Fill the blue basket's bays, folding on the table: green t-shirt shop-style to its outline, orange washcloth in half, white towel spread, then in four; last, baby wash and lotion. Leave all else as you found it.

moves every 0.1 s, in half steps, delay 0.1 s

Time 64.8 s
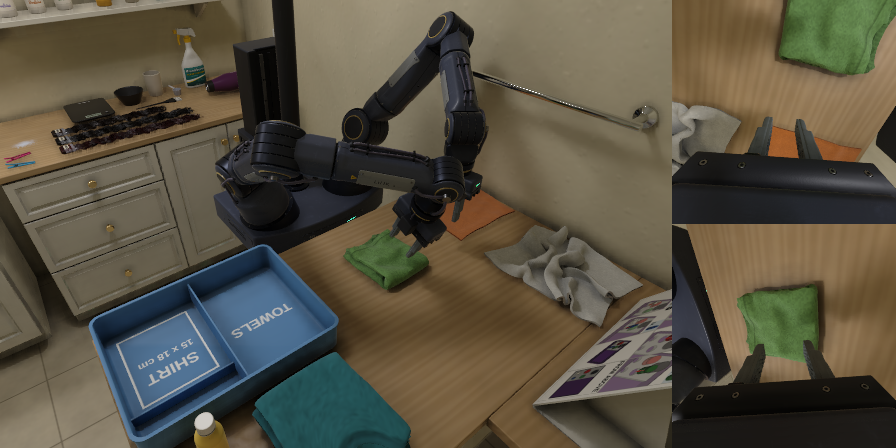C537 R536659443478593530555538425051e472590429 L567656466500600500428500569029e570569539

hold
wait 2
R500498500
hold
R498498500
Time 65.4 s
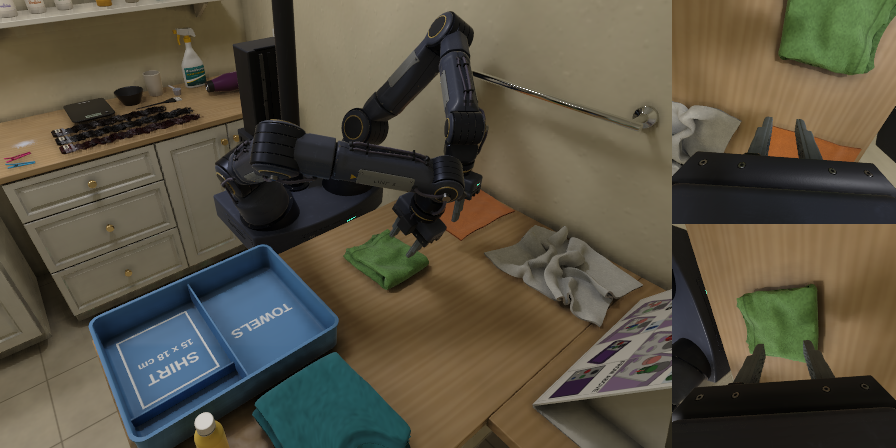C537 R536658443478593530555537425051e472589429 L567656466500600500428500569029e570569539

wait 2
R502500496506500504503
R508502492510500505503
R511506485512500507503
R513508485510500507496
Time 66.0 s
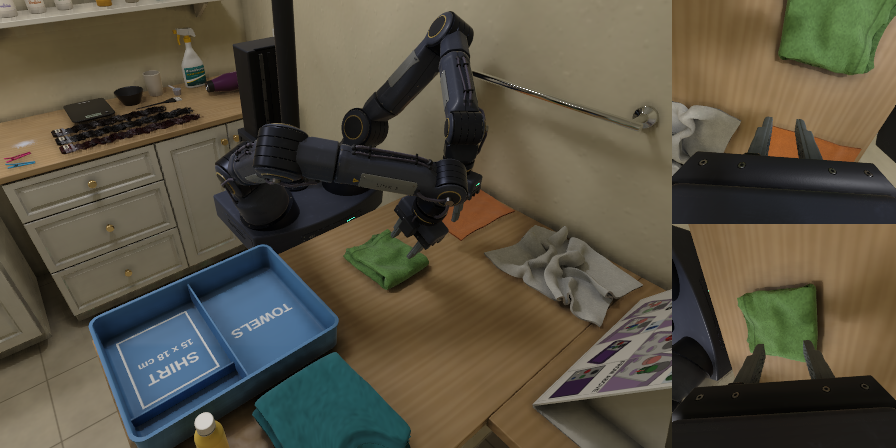C537 R537659442476591533554541427051e474592429 L567656466500600500428500569029e570569539

R515510483511500509500
R515512483511500509500
R515516481510500507500
R513520483510500507500
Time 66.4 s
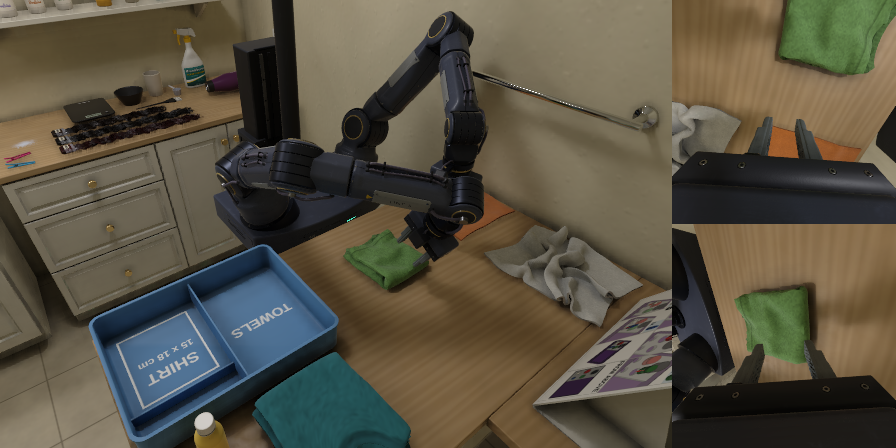C537 R541661437470586541551551431047e483601428 L568656466500600500428500569029e570569539

R511524485510500507500
R510528491510500507500
R506530496510500507500
R500530502511500509496
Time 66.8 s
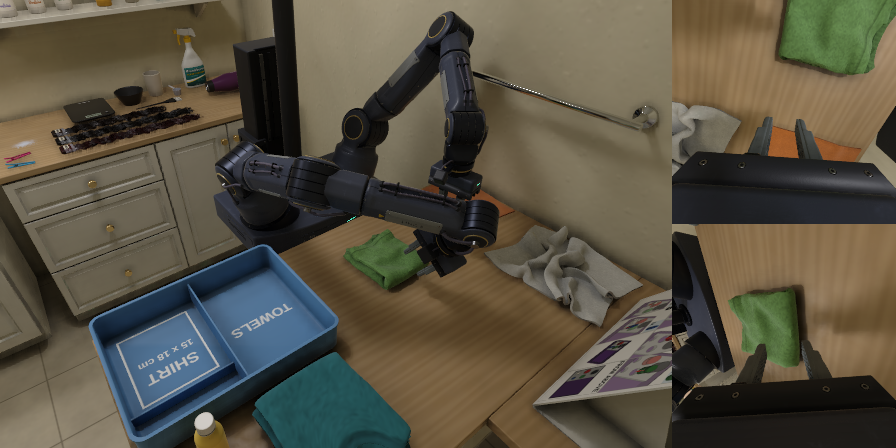C537 R543666435466581547548558435047e488608428 L567656466500600500428500569029e570569539

R496528506510500507500
R495526510510500507500e520526507
R491524511513500509506e531504526
R493516510511500509500e542488544
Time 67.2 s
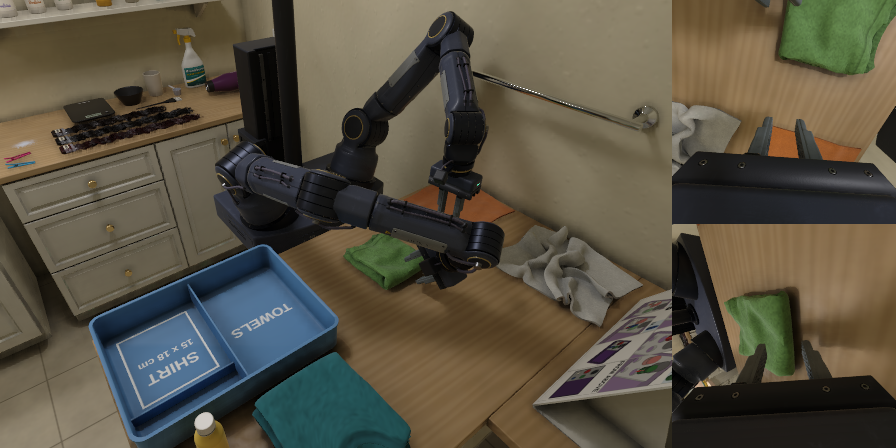C537 R543672435461575553545566439047e493615429 L567656466500600500428500569029e570569539

R493506510e530478536
R491502513502500500500e509478518
R487502513
R487502515
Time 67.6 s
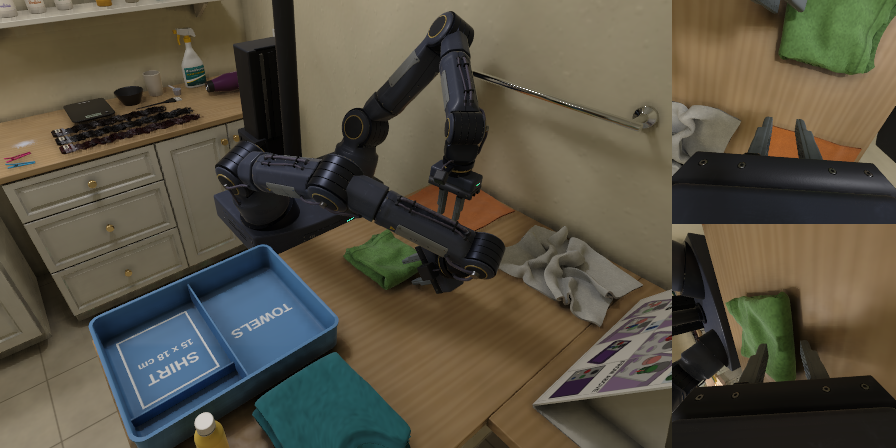C537 R542674438458571557542571443043e498611436 L568656466500600500428500569029e570569539

R485502517
R485502517
R489502513
hold
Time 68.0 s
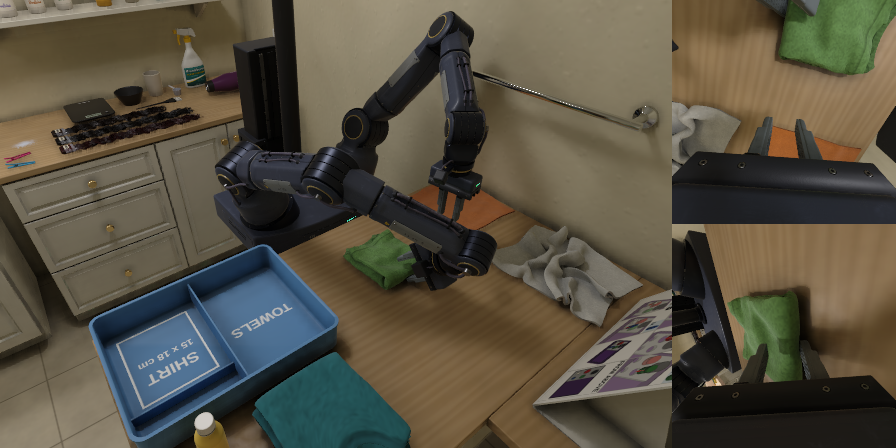C537 R539675441458571557542571443043e495606435 L567656466500600500428500569029e570569539

hold
R500500500500500500492
R500502498500500500486
R500502498
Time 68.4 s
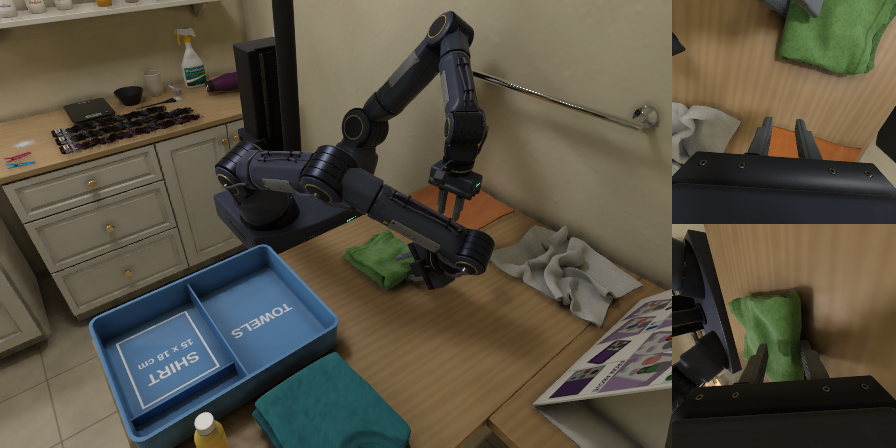C537 R539675441458571557542571443043e495606435 L568656466500600500428500569029e570569539

R500504496498500500479
R502506496
R502506498500500500483
R500504498
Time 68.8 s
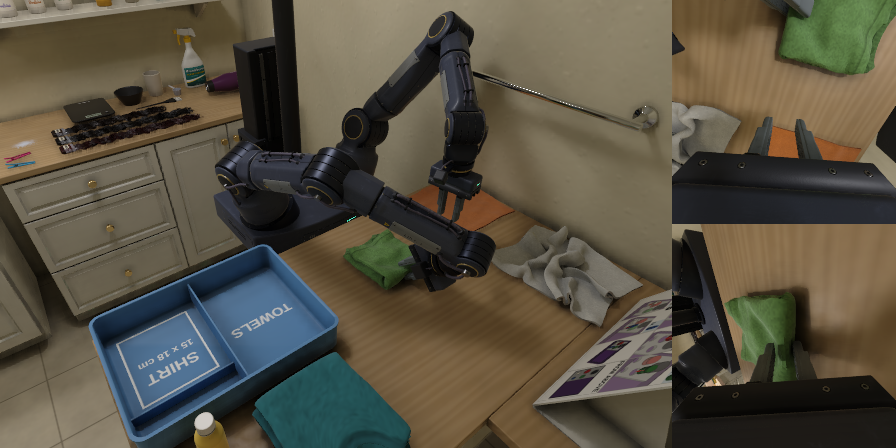C537 R539676440458571557542571443021e496608435 L568656466500600500428500569029e570569539

R500504498500500500494
R500504498
R502506498500500500495
R500504496
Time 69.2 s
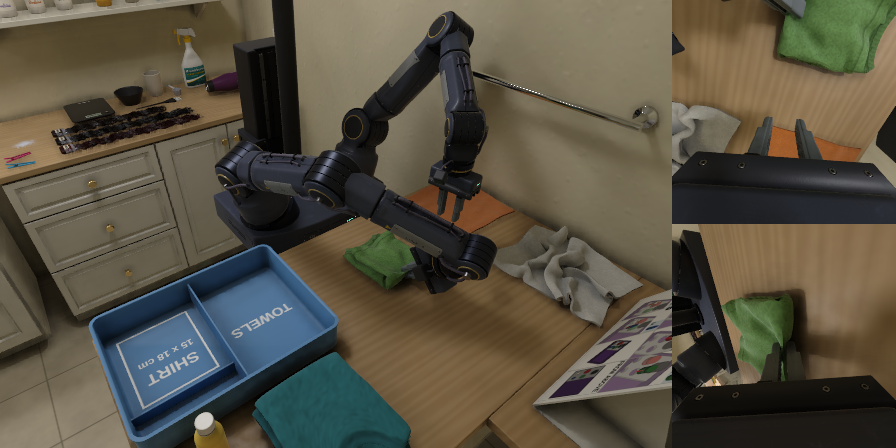C537 R540678440458571557542571443007e497609435 L567656466500600500428500569029e570569539

R500504498
hold
hold
hold
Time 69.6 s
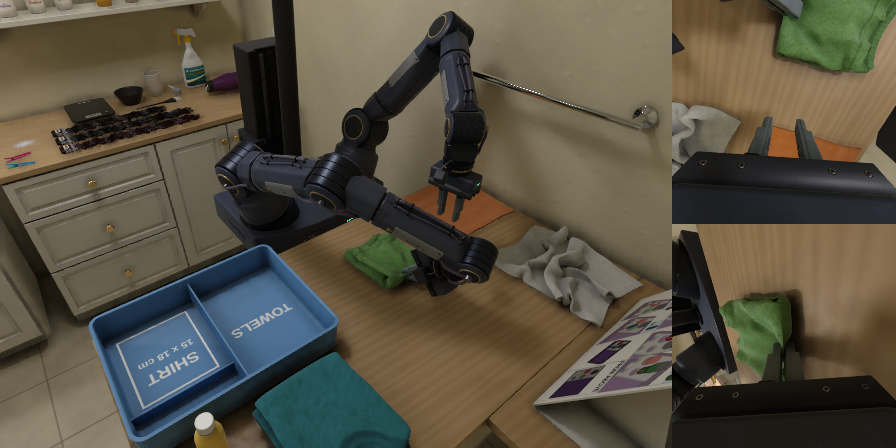C537 R540679439458570557541571443005e497611435 L568656466500600500428500569029e570569539

R496488502494500494500
R494474504487500489500
R494462506483500487500
R494458506483500487500
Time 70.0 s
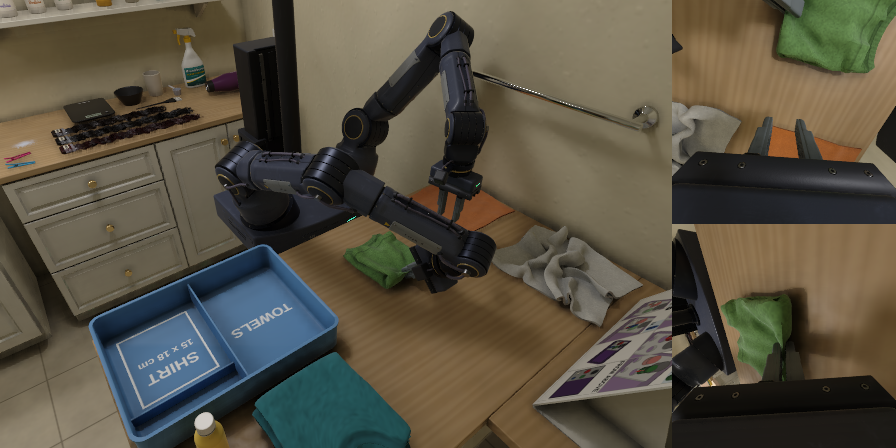C537 R540676440460574554544567440005e495605435 L568656466500600500428500569029e570569539

R492454506483500489500
R490450509483500489500
R489446511485500489500
R487442511485500489500
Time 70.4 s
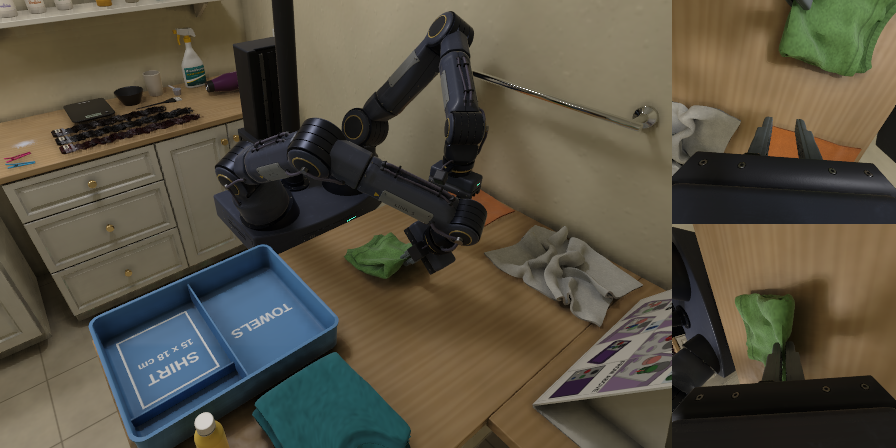C537 R539667441467583545549556433005e488592438 L567656466500600500428500569029e570569539

R486440509485500489500
R485436511483500487500
R481436511483500489500
R478434509483500489500
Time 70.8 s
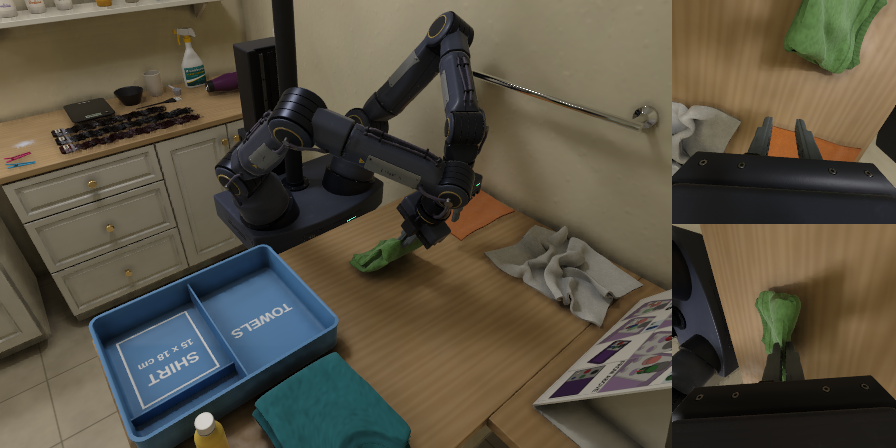C537 R537655443474590535553544427005e479579443 L568656466500600500428500569029e570569539

R476436507485500489500
R470436506485500489500
R466438504485500489500
R464438502485500489500
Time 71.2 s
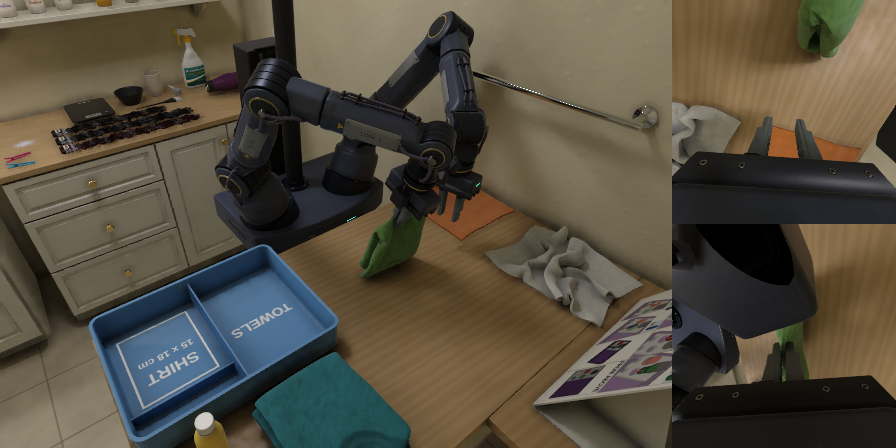C537 R531641444483596523556529423004e465566450 L567656466500600500428500569029e570569539

R460440496483500489500
R455446490483500489500
R451452487485500489500
R449458483485500489500
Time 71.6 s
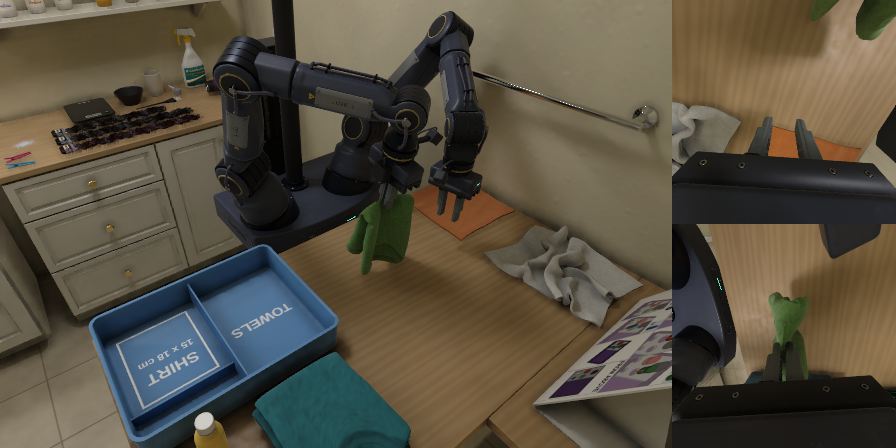C537 R524630444490599514558517420004e454561455 L567656466500600500428500569029e570569539

R451464479483500489500
R451468477483500491500
R451474477490500493500
R453480477494500496500
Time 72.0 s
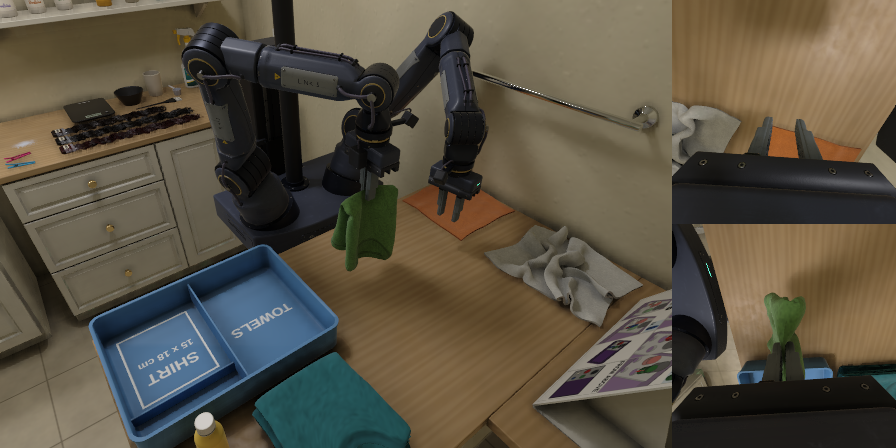C537 R514623439498600503559503419004e440557461 L567656466500600500428500569029e570569539

R455484478498500498500
R459486480
R463490480
R469494484
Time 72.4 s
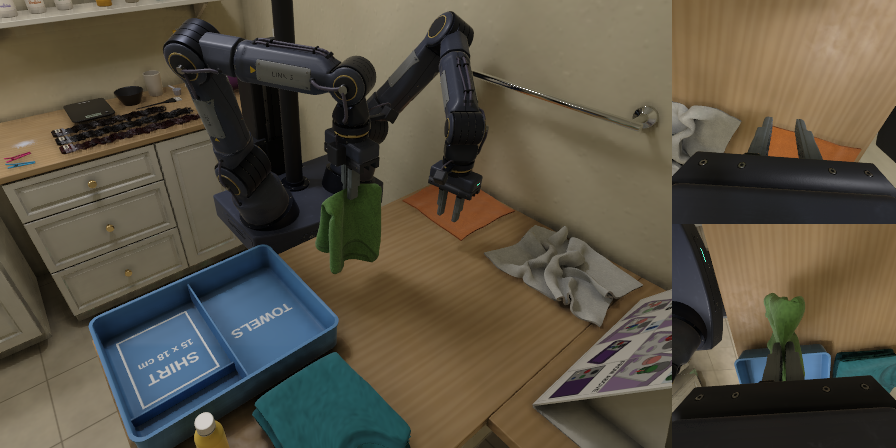C537 R505619435500600500559500419004e432556464 L567656466500600500428500569029e570569538

R479496491
hold
hold
hold
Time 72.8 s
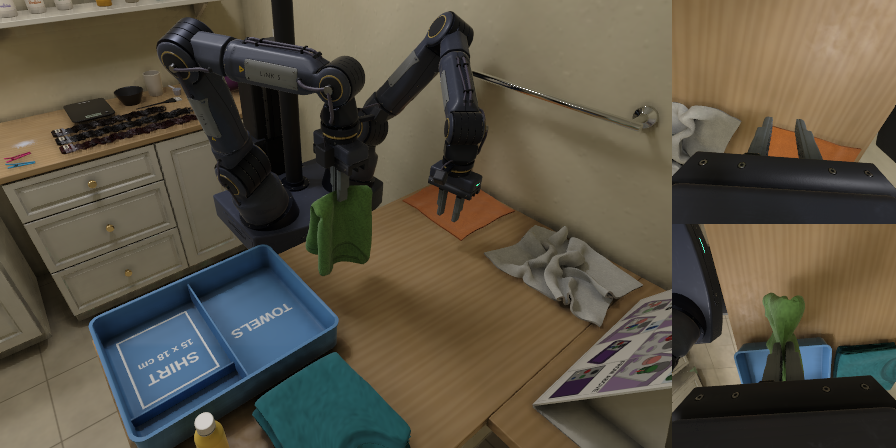C537 R500618432500600500559500419004e429556465 L567656466500600500428500569029e570569538

hold
hold
R500498502
hold
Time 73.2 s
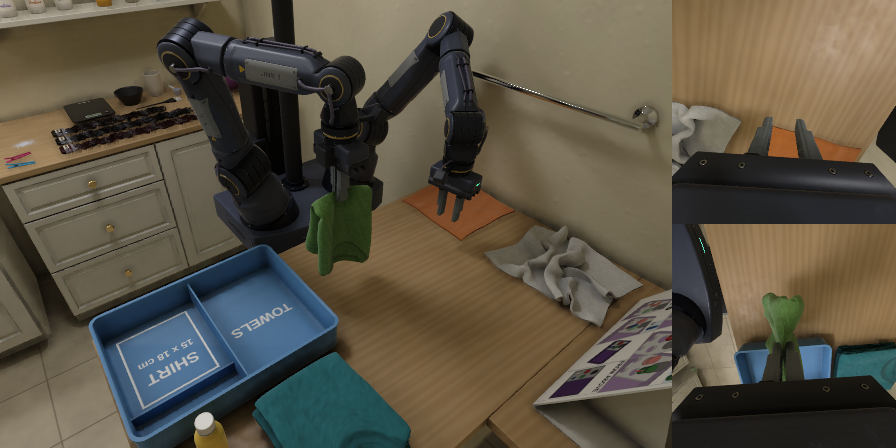C537 R501618432500600500559500419004e430556465 L567656466500600500428500569029e570569538

hold
hold
hold
R498498502
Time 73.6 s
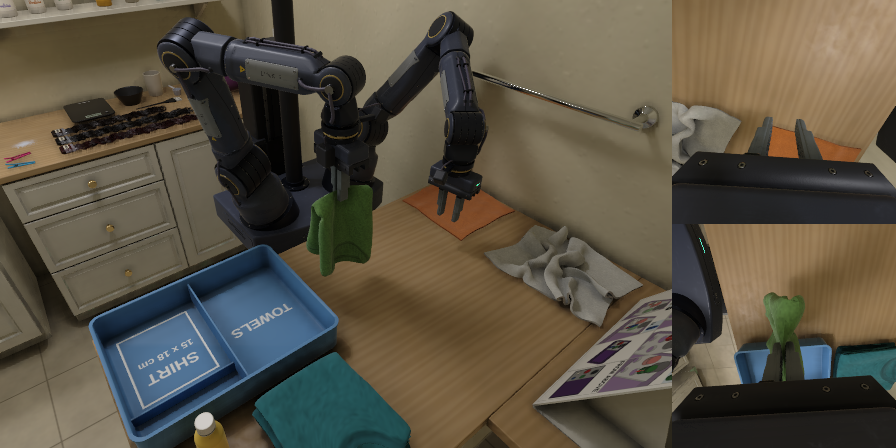C537 R501618432500600500559500419004e430556465 L567656466500600500428500569029e570569538

hold
hold
hold
hold
hold
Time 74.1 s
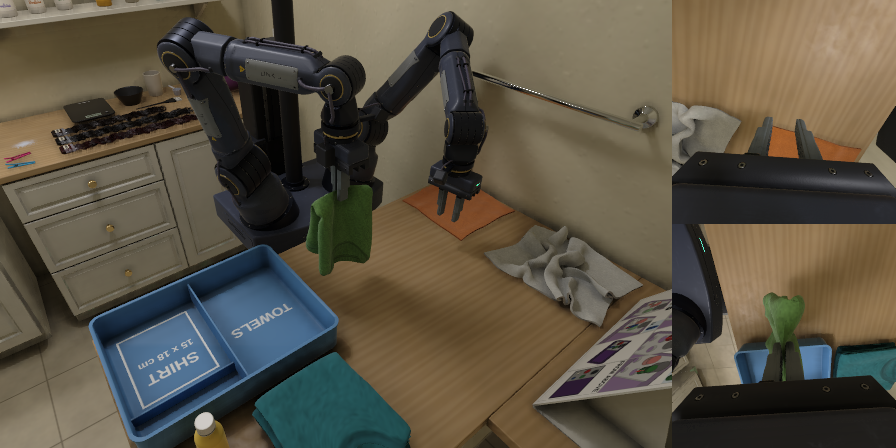C537 R501618432500600500559500419004e430556465 L567656466500600500428500569029e570569538

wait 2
R488496493494500494500
R475494481487500491500
R463492474483500489500
R460492470483500489500
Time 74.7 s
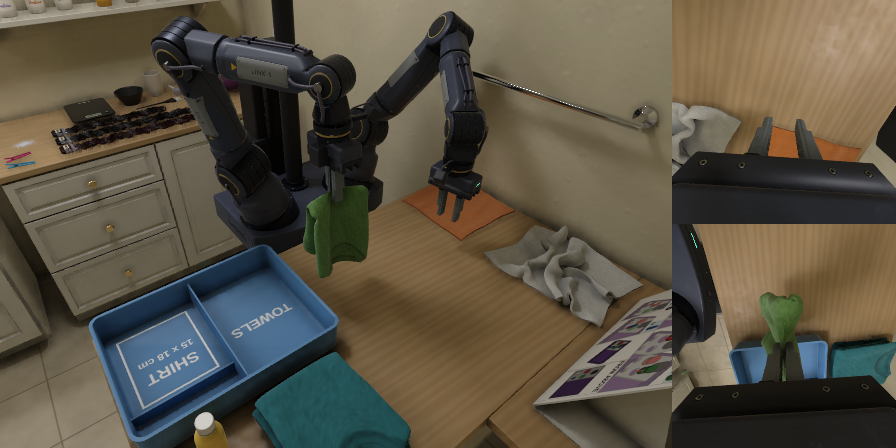C537 R498618430504600495559494419004e426556467 L567656466500600500428500569029e570569538

R456492468483500489500
R454492466485500489500
R448492463483500489500
R444492461483500489500
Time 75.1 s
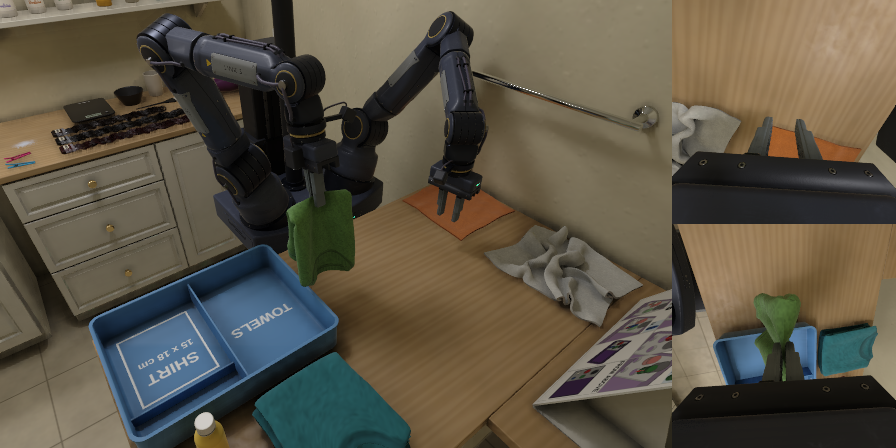C537 R489616423512598484558480421004e417556474 L567656466500600500428500569029e570569538

R442492461485500489500
R442492459485500489500
R440494457483500489500
R435494455483500489500
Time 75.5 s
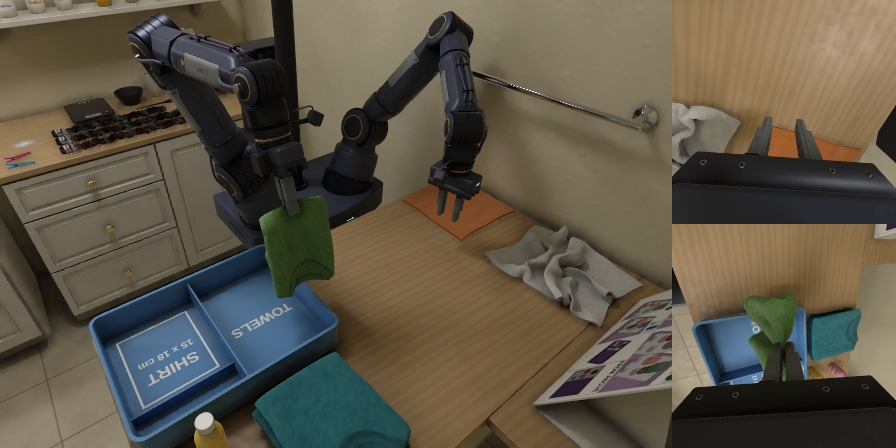C537 R477615414520594473556467424004e409558483 L567656466500600500428500569029e570569538

R434496458485500489500
R433498456483500489500
R433500456483500489500
R431500456483500489500
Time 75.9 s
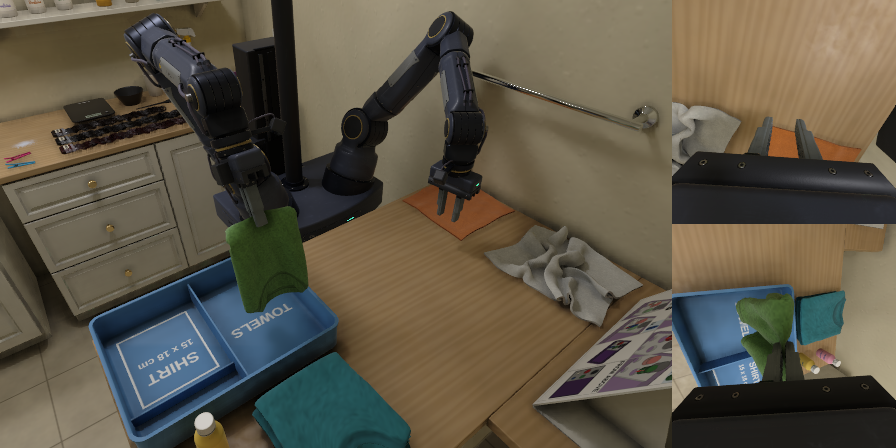C537 R462615403528588462552453429004e403560492 L567656466500600500428500569029e570569538

R431500454483502489500
R433502456485502489500
R435504455485500489500
R436506457483500489500
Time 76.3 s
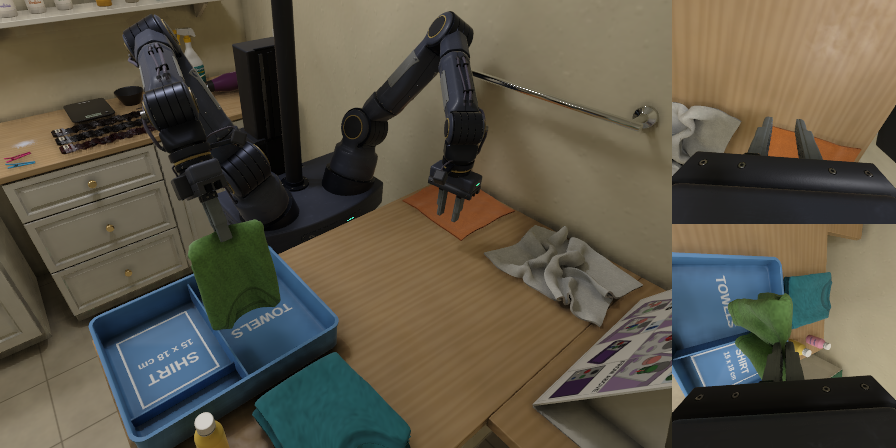C537 R449616394534582454548443434004e402561494 L567656466500600500428500569029e570569538

R440508459483500491500
R440510461483500489500
R444512461485500489500
R446514463483502489500
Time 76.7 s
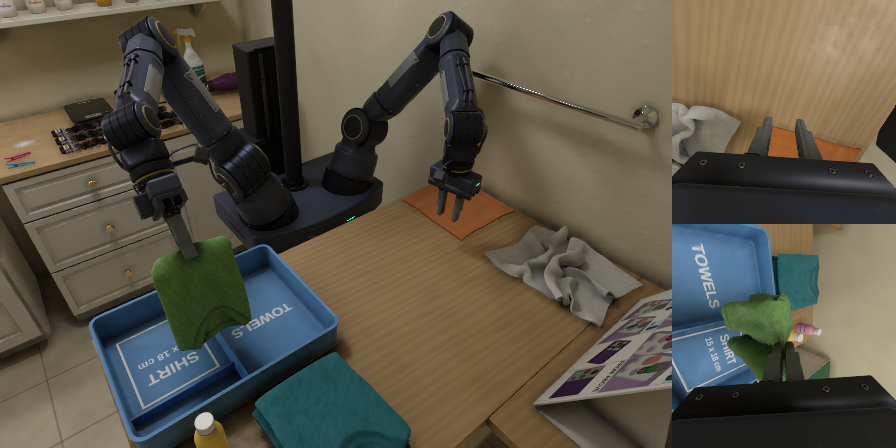C537 R437618386540574446544432441004e400562494 L567656466500600500428500569029e570569538

R450516465483502489500
R454518468483500489500
R460518472483500489500
R467522474483500489500e449536487
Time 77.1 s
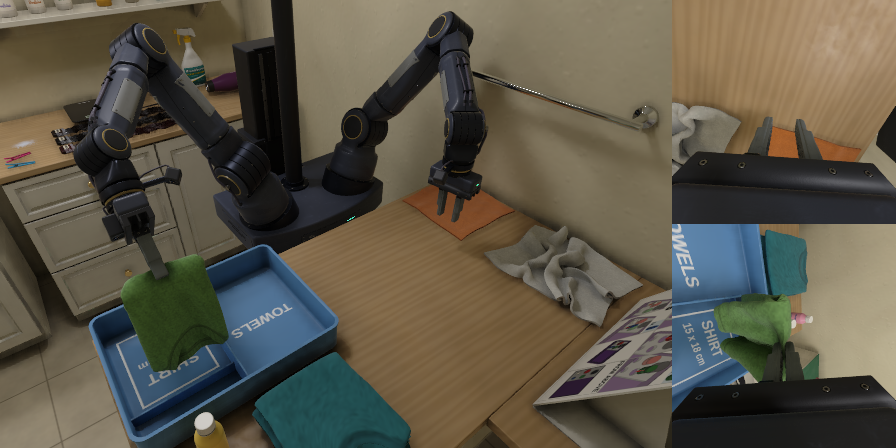C537 R427622378546564438538423449004e395564491 L567656466500600500428500569029e571569538

R477524479485500489500e435550489
R485526485485500489500e431556492
R494516492e458538496
hold
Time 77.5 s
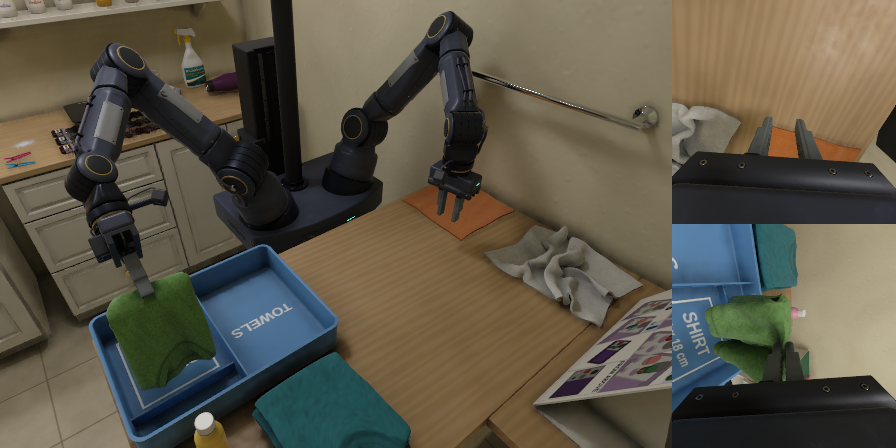C537 R422627373550553432531415457004e383573488 L567656465500600500428500569029e570569538

hold
hold
hold
hold
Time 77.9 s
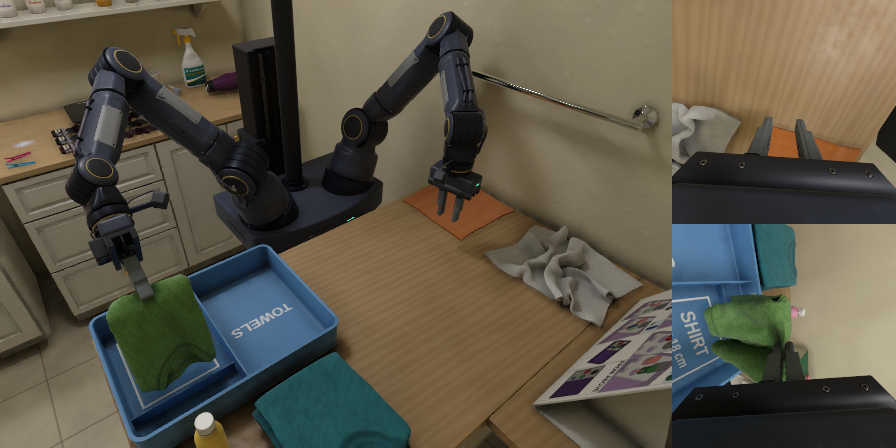C537 R422627373550553432531415457004e381575488 L567656466500600500428500569029e570569538

R500496504
hold
hold
R500498504
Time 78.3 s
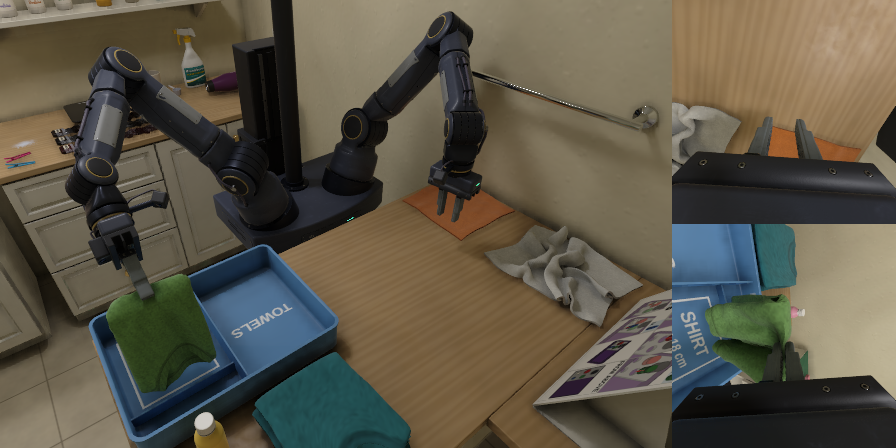C537 R422627373550553432531415457004e381575488 L567656466500600500428500569029e570569538

hold
hold
hold
hold
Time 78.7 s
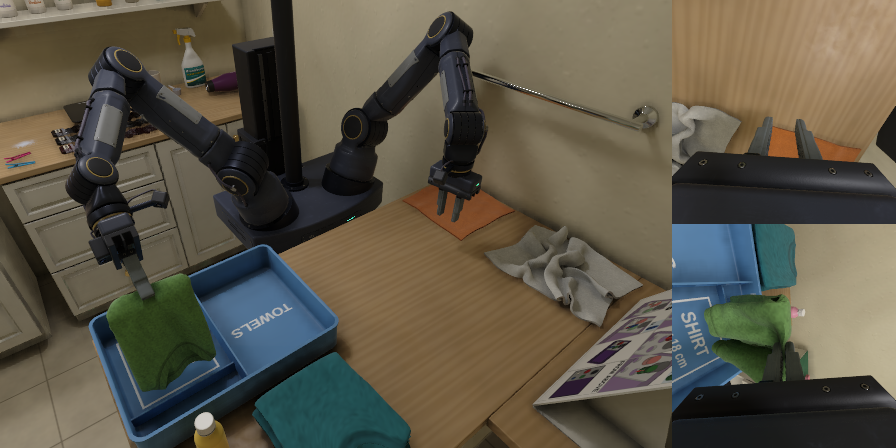C537 R422627373550553432531415457004e381575488 L567656466500600500428500569029e570569538

hold
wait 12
R502498500504500504500
R504500498513500509500
R506502494517500513500 L500500502
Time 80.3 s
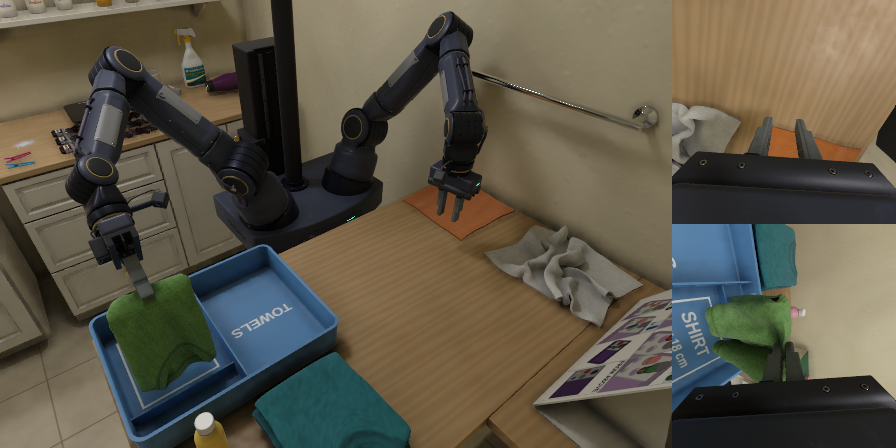C537 R422627373550554432532416456004e382574488 L567656466500600500428500569029e570569538

R506502492521500515500
R506504492523500517500
R508504492525500519500
R508502494525500519500
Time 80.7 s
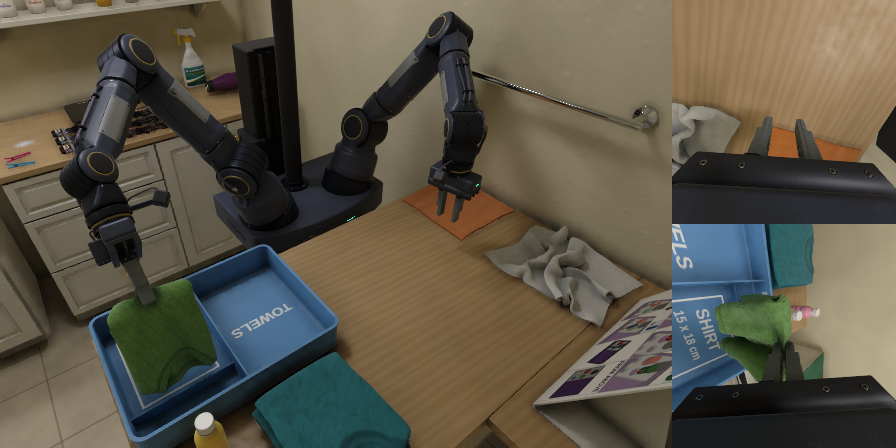C537 R424628371543569442540427445004e394566481 L567656465500600500428500569029e570569538

R508498494525500521500
R506498494527500521500
R506500492527500521500
R506502492527500521500
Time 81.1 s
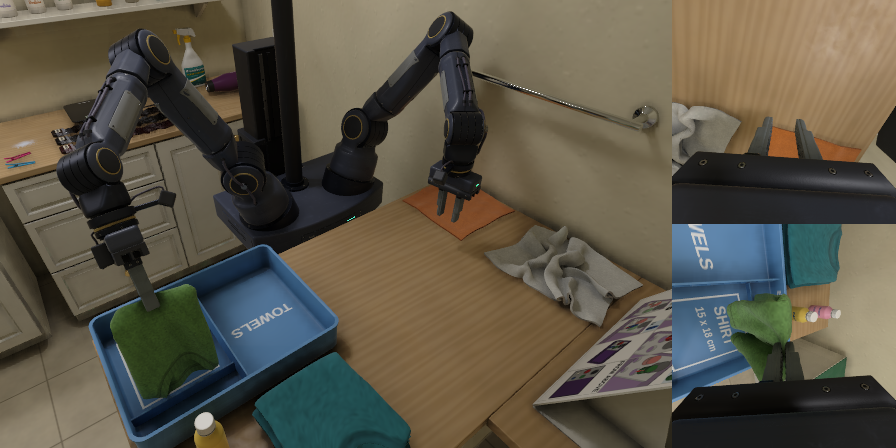C537 R425629369533583456550445433004e402563472 L567656466500600500428500569029e570569538

R508502492525500521500
R508500494525502519500
R506500496521502517500
R504498496519500515500
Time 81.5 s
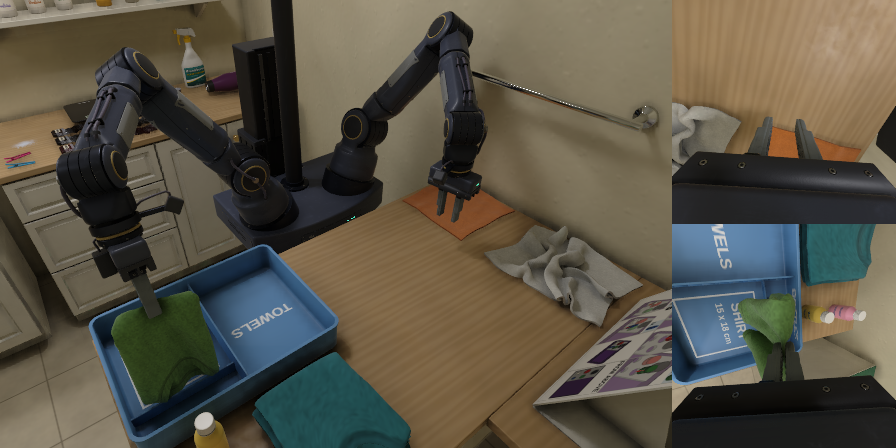C537 R426629367521594473555466424004e399569460 L567656465500600500428500569029e570569538

R504498498515498511500
R504498500510500507500
hold
R500498502
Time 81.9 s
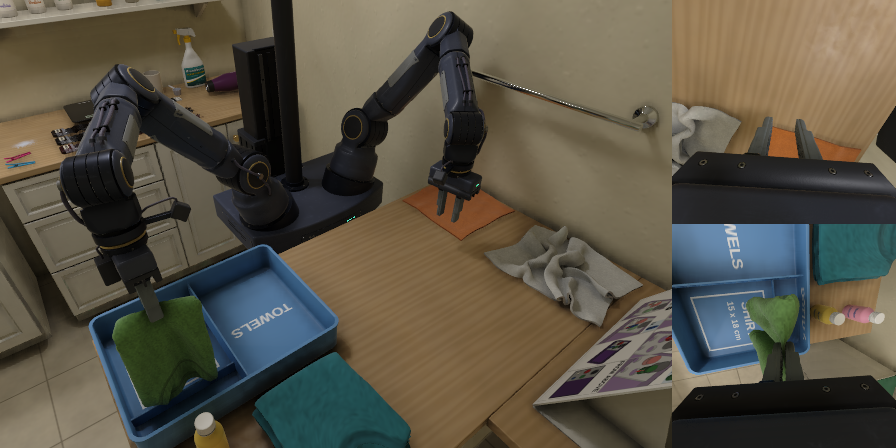C537 R427630366513598483558479421004e400573452 L567656465500600500428500569029e570569538

hold
hold
hold
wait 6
R498488504504514500500
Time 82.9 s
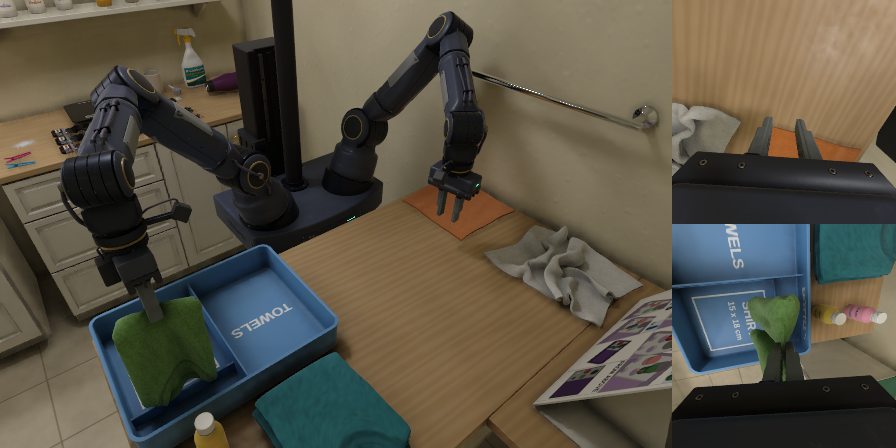C537 R427630366512598483557479421004e400574452 L567656465500600500428500569029e570569538

R498478506508530498500
R497472510510538497500e502502494
R495472512510540499500
R489474515510540499500
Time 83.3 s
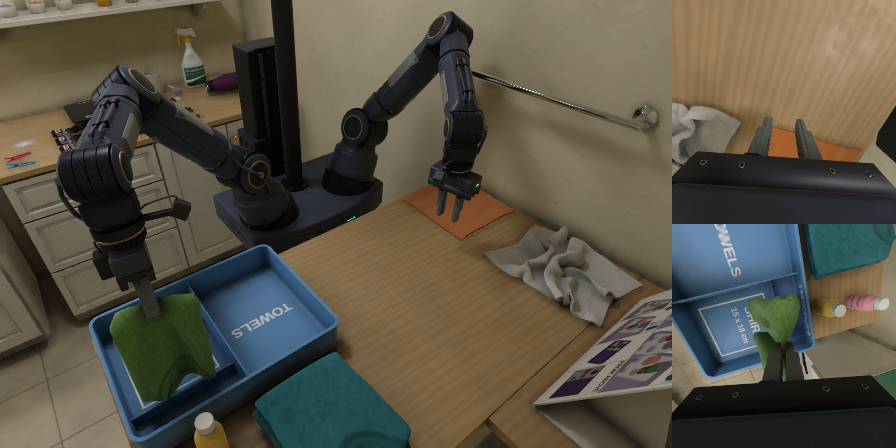C537 R426626367511598486540483410004e400573451 L567656465500600500428500569029e570569538

R489472519508540500500
R487472523508540500500e500496506
R485474525508538502500e498498506
R481476525510538501500
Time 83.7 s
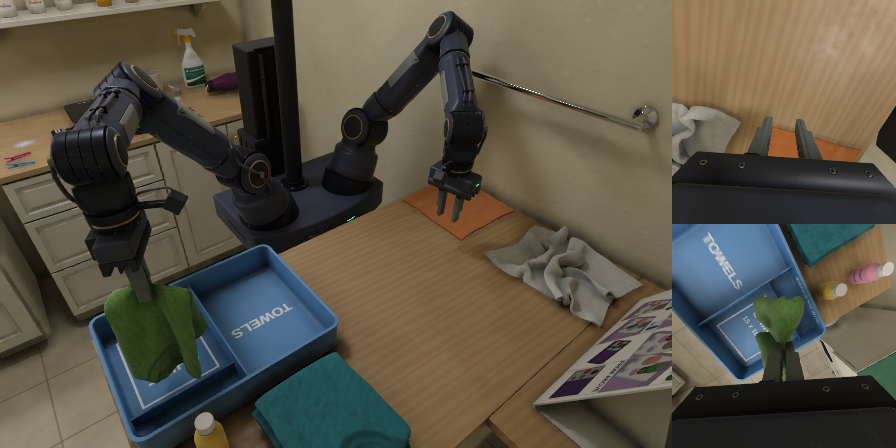C537 R424620370507599490513489401004e401572452 L567656466500600500428500569029e570569538

R482476529508540500500
R482478531508538500500
R478478533508538502500
R476480533508540504500
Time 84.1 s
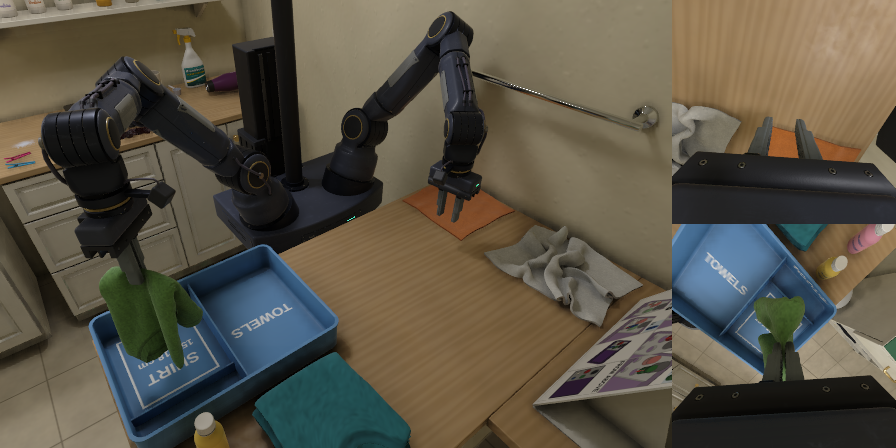C537 R421617375505600493488494401004e402570455 L567656465500600500428500569029e570569538

R476482535506540504500
R474482537506540504500
R474482539506538502500
R472482542506540502500
